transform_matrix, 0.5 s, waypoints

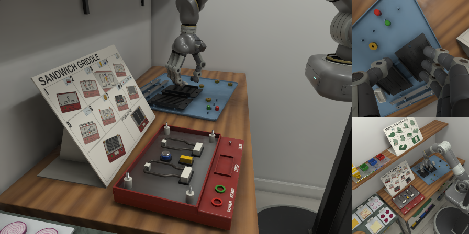R 599 -54 984, 1 2 -100, 72 70 2, 62, tips 0 -51 176, 30 35 178, 0 35 178, -30 33 178. Base. Camera 403 980 1301, 20 -89 -42, -97 -23 3
matrix: -0.695 0.719 0.010 0.599 0.719 0.695 0.020 -0.054 0.007 0.021 -1.000 0.984; gripper: 0.062; thumb: 0.000 -0.051 0.176; index: 0.030 0.035 0.178; middle: 0.000 0.035 0.178; ring: -0.030 0.033 0.178
base: 0.000 0.000 0.000

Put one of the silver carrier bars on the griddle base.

matrix: -0.124 0.991 0.045 0.698 0.992 0.124 0.003 -0.160 -0.003 0.045 -0.999 0.975; gripper: 0.029; thumb: 0.000 -0.028 0.176; index: 0.030 0.023 0.179; middle: 0.000 0.023 0.178; ring: -0.030 0.023 0.178
